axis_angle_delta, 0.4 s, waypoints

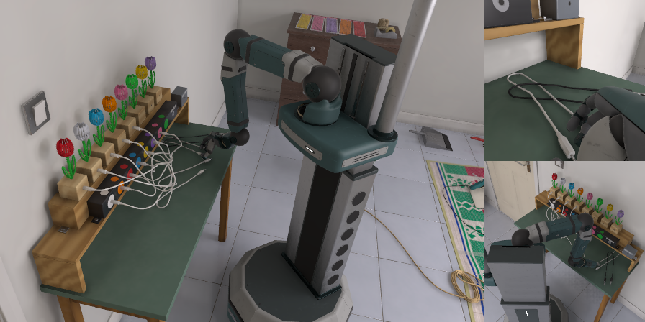R 251 -438 20, 60 -21 -77, -38 -93 -4, 25, tips 16 19 107, 16 75 108, 6 43 75. Base. Camera 877 855 1040, -44 -68 -59, -86 50 7

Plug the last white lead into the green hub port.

position: 0.1 -1.2 -0.1; rotation: -0.93 -0.31 -0.18 2.9; gripper: 2.1; thumb: 0.0 0.2 -0.1; index: 0.0 -0.5 -0.1; middle: 0.0 0.0 -0.1
